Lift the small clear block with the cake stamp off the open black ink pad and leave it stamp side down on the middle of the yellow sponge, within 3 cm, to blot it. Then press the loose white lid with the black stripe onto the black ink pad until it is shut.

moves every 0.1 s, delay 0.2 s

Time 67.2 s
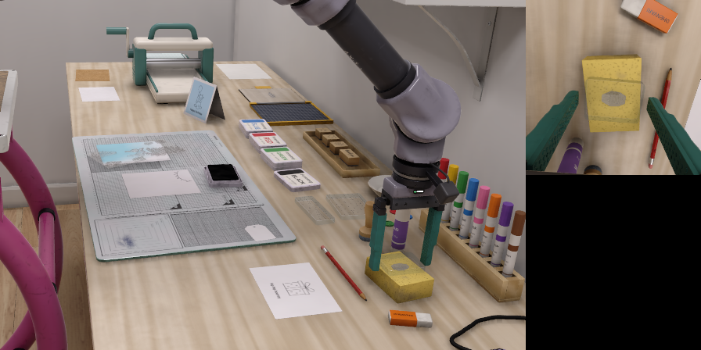C522 R561635487500600500404500472080e486511472

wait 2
R499496500
R499486500
R496476502
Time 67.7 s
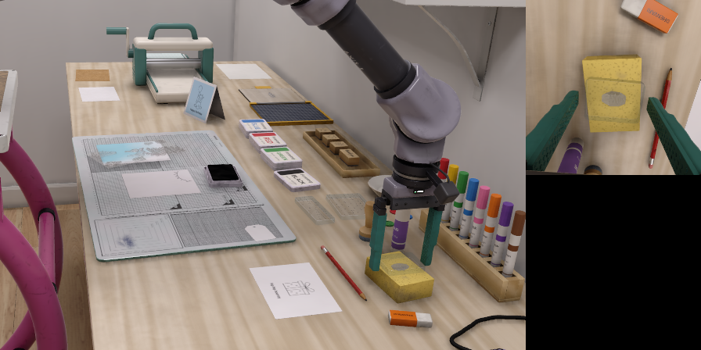C522 R561635487500600500404500472080e486511472

R486470508
R475471515
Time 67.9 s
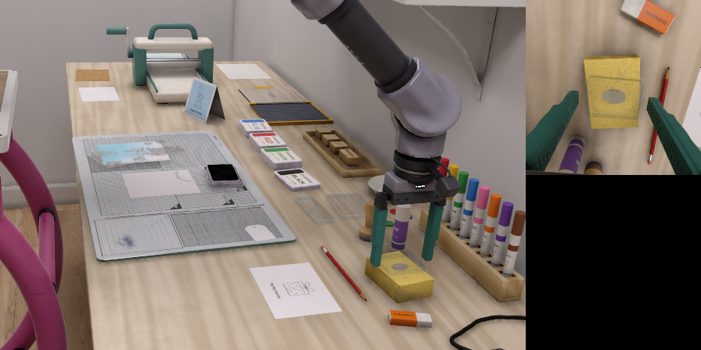C522 R561630487500600500404500472080e485507472

R465481522500499500500
R458493527
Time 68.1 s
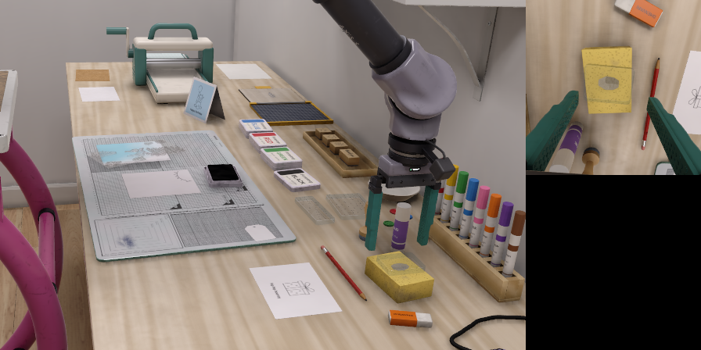C522 R556623490500600500404500472080e482498473

R459499533500498500500
R464500538500498500500
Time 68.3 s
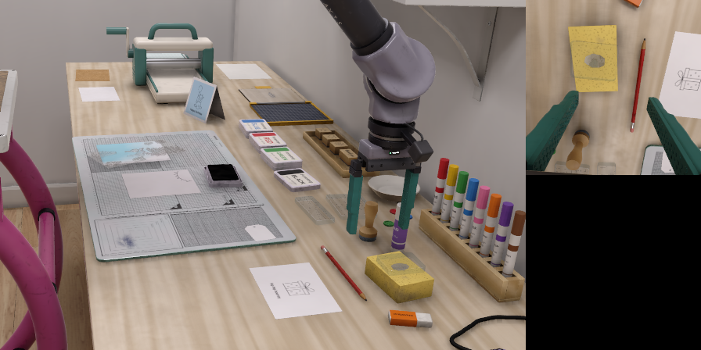C522 R547622496500600500404500471080e480491475

R471500544500498501500
R477501547500498501500
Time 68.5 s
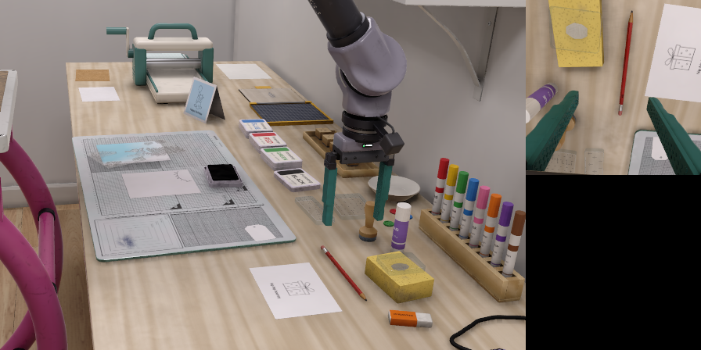C522 R539622504501600500405501469080e478486479

R483502550500498500500
R487502551500498500500
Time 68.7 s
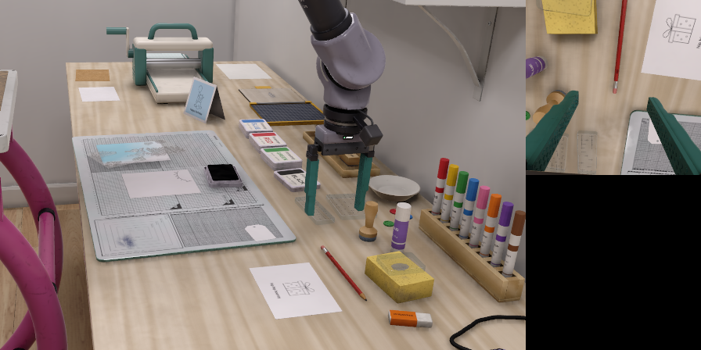C522 R534623515500600500405500468080e478485486

R490503552500498500500
R492503552500498500500
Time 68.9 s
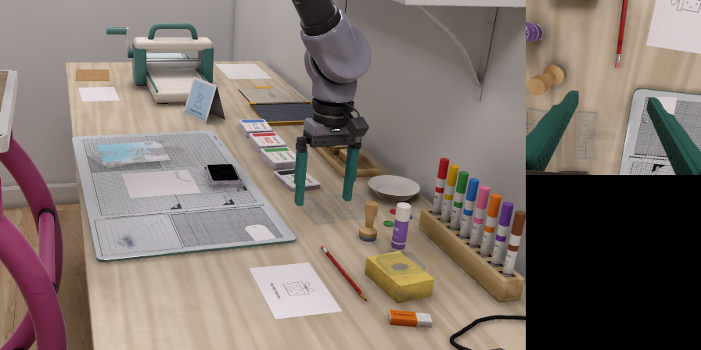C522 R531624526500600500406500467080e478485493

R494503552500498500500
R495503551500498500500
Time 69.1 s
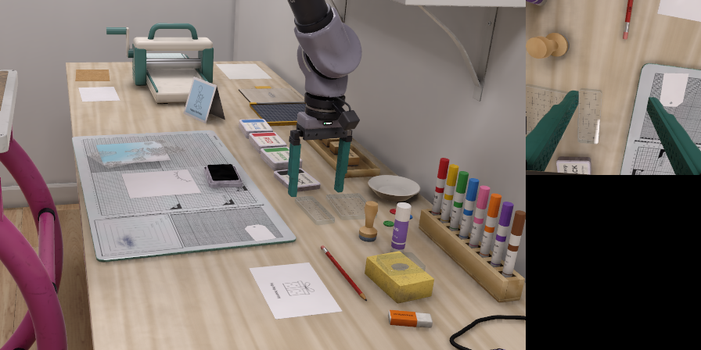C522 R530625537500600500406500465080e478487501

R496503552
R496502553501498500500
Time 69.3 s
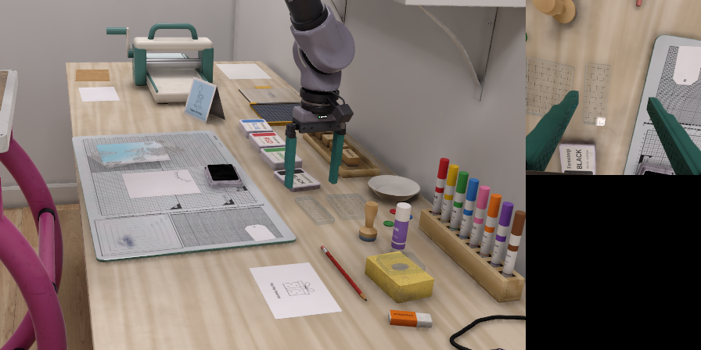C522 R529626548500600500407500464080e478489508

R496503552501498500500
R497503552500498499500
